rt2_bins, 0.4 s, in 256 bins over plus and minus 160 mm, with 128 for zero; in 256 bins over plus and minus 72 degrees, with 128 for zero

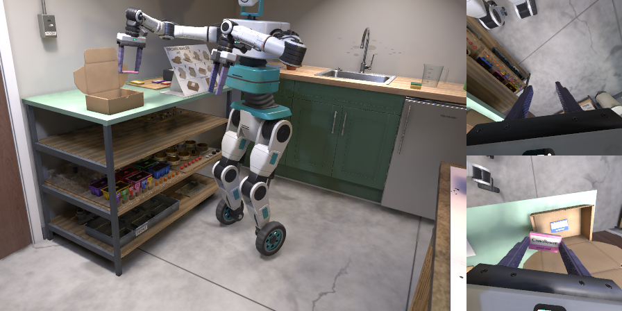R 577 -304 1026, 12 -10 -99, 99 11 11, 79. L 403 179 1002, 24 -3 -97, 11 99 0, 60. Base. Camera 1283 1402 1307, -59 -72 -37, -79 62 5

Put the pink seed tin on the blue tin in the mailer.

0 185 143 89 115 138 154 117 128 128 128 128 128 128 136 128 128 128
